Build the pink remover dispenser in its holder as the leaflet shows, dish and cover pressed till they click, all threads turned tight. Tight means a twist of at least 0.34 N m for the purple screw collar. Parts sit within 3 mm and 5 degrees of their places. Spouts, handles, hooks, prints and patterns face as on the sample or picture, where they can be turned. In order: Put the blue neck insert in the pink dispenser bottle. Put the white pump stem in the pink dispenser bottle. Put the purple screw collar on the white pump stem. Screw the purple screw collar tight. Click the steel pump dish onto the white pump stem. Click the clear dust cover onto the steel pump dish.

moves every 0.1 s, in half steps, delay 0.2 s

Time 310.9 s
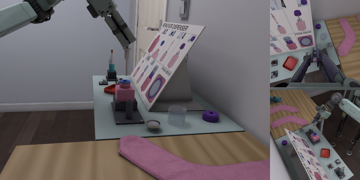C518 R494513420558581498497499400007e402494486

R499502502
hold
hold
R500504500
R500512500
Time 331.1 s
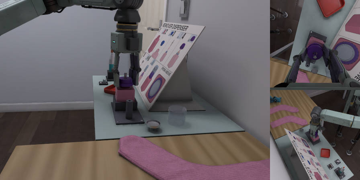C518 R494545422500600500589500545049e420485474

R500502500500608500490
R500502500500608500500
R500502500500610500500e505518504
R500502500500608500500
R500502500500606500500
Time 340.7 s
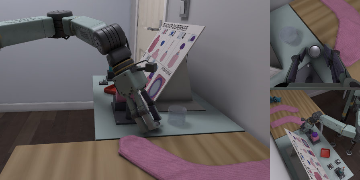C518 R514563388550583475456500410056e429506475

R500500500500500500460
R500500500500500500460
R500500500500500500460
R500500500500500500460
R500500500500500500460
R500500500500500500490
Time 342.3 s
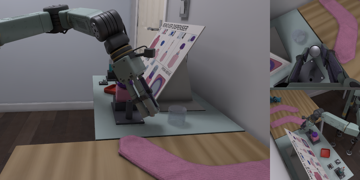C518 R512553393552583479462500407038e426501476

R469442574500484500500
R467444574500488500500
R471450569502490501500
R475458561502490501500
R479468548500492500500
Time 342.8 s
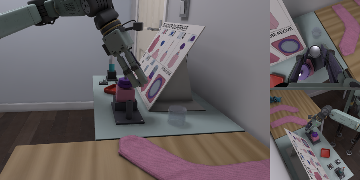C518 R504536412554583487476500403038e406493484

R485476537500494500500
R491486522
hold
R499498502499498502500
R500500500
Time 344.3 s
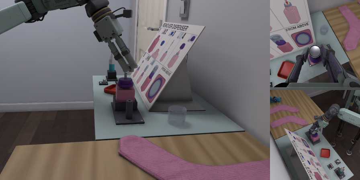C518 R497531421555583489481500402038e395492487

R489500501
R489502501
R489502503
R491504503
R494506500
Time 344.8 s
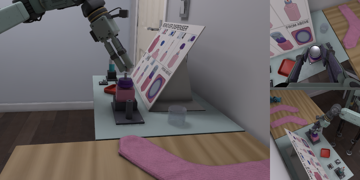C518 R494531422555583489481500402038e393493487

R496510499
R498512501
R499512502
R500512500
R500516500
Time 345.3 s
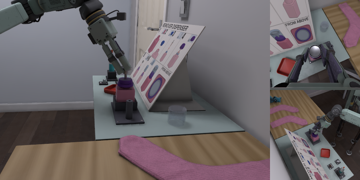C518 R493533422555583489481500402038e392494488

R500520500
hold
R502502501500500500500
R500502500499500502500
hold
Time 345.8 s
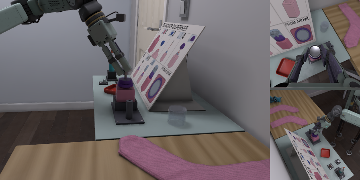C518 R493534422556582489481500402038e391495488

hold
hold
hold
R500502500501500502513
hold
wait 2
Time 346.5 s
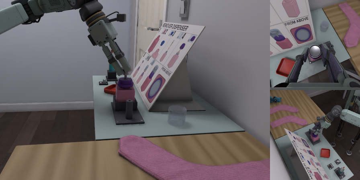C518 R493534422555583489481500402044e392494488

hold
R500496500500500506500
R502492501504500516500
R502488501505500525500
R502488499505500531500
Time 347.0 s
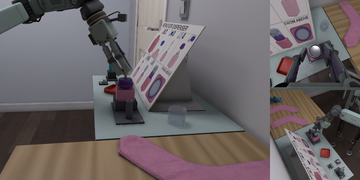C518 R493534422552585490481500402051e393494488

R502488499507500533500e558476474
R502488499507500533500e569492473
R502488501507500531500e564498475
R502488501506500529500
R501490498504500520500
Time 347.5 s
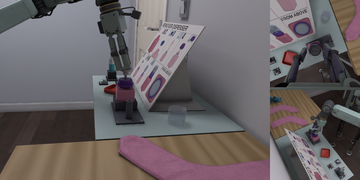C518 R493530422524597495481500402051e409487480

hold
hold
hold
hold
R500500500501500502473
R502502501503500511500
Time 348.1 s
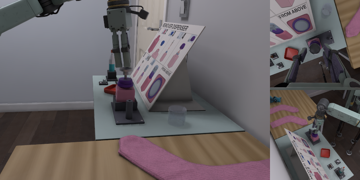C518 R494529422515599497481500402051e414486478

R504502499504500520500
R506504500504498520500
R504504499504500516500
R500506500502500509500
R500508500
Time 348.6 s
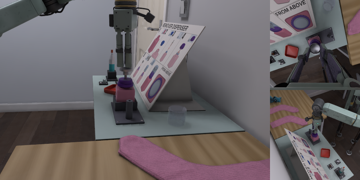C518 R494529422501600500481500402024e421484473

R500512500
R500512500
R500512500
R500512500
R500518500
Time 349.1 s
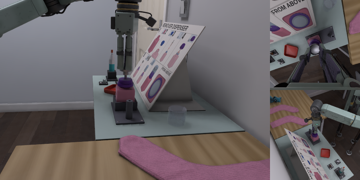C518 R494531422500600500481500402024e421485473

R500522500
R500526500
R502530501
R502534501
R502538501
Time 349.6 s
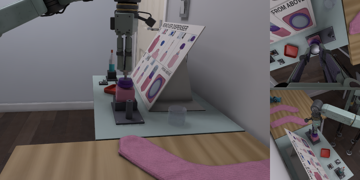C518 R494532422501600500481501402024e421485473

R502542501
R500538500
R502542501
R502504501499500502500
hold
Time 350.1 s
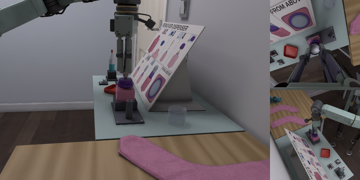C518 R494533422501600501481501402025e421485473

hold
hold
hold
hold
R502492499499500498540
R508482494498498493540
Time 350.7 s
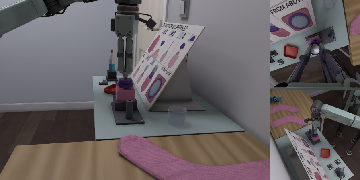C518 R495533422501600501481501402024e421485473

R523482486498496485540
R539496476498496479540
R557510465497494474500e525532499
R567518458496492472500e537542494
R575524454495494474500e539534487
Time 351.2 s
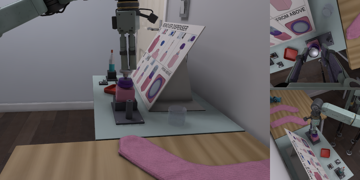C518 R499530419510599499483501401044e421484473

R577526452497494474500e540520479
R577528452497494474500
R574532455498494472500
R566534461497492470500
R557534465495492467500
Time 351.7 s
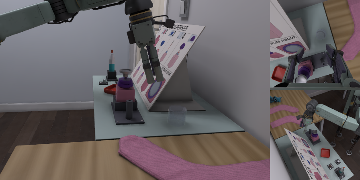C518 R518536407533594498490501401068e432492468

R545534474497494470500
R533534481497494474500
R520532489498496480500
R510532495498498485500
R502520499
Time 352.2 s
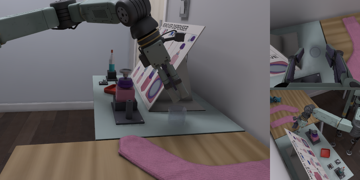C518 R532545399555583498496501400068e436497466

hold
hold
hold
R501514504
R500530506
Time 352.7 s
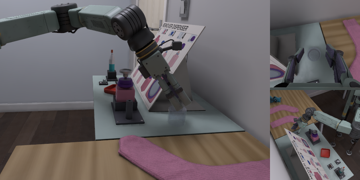C518 R533549398561579498497500400068e436500467

R498542506
R499544504
R500538500
R500532500
R500520500
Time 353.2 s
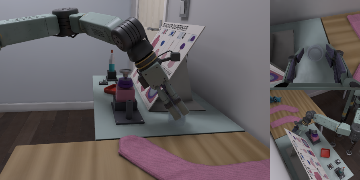C518 R533558399561579498497500400068e436504468

hold
hold
hold
R500500500500500500474
hold
hold
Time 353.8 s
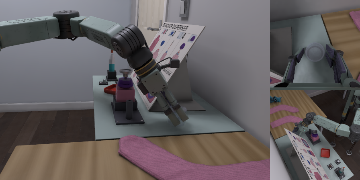C518 R533561399561579498497500400068e437506468

hold
hold
hold
hold
hold
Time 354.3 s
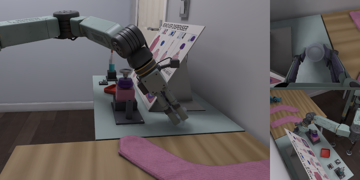C518 R533561399561579498497500400051e437506468

R500492500
R500480500
R497464503
R492448506
R478434512
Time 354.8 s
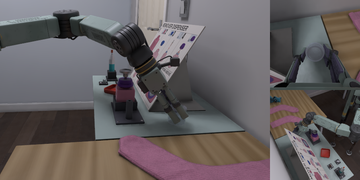C518 R533560399561579498497500400051e437505468

R460426521
R447426532
R436428539
R429436541499498502500
R425440542
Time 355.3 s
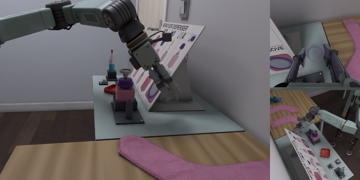C518 R525542404561579498497500400051e428497473

R422444545
R422448545
R424458546
R431472542
R447492532
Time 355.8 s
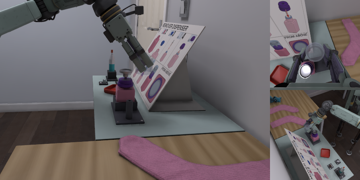C518 R504525416561579499498500400051e404490484

R470514518500498500500
R488522507
R497514503
R499504502
hold
